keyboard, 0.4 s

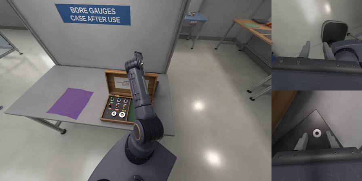R -41 669 706, -25 95 -17, -56 0 83, 52. L -437 436 -189, 0 100 0, 63 0 77, 36. Base. Head -51 51. Camera 789, 0 78 62, 100 0 0

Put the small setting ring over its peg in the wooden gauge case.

R> f8
